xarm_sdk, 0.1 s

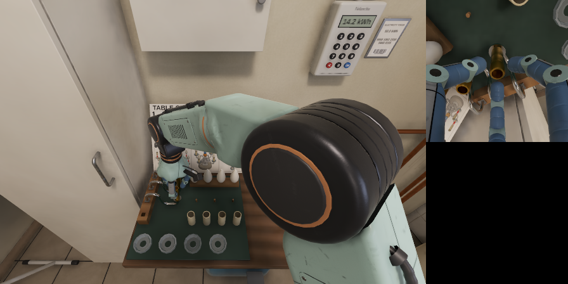R 415 335 123, 0 5 -100, -50 87 5, 30, tips 0 -23 146, 20 11 146, -20 12 146. Base. Head 0 41. Camera 60 210 636, 75 0 -66, 0 -100 0
arm.set_servo_cartesian([415.4, 334.8, 123.1, 177.3, 1.4, -150.1])
arm.set_gripper_position(177)
arm.move_thumb(0.0, -22.7, 146.5)
arm.move_index(19.7, 11.3, 146.2)
arm.move_middle(-19.7, 11.8, 146.4)
base.move(0.0, 0.0, 0.0)
head.move(0.0, 41.0)

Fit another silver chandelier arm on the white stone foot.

arm.set_servo_cartesian([415.3, 336.5, 92.2, 177.3, 1.5, -150.1])
arm.set_gripper_position(178)
arm.move_thumb(0.0, -22.8, 146.5)
arm.move_index(19.5, 11.5, 146.2)
arm.move_middle(-19.4, 11.1, 146.4)
base.move(-0.2, 0.2, 0.0)
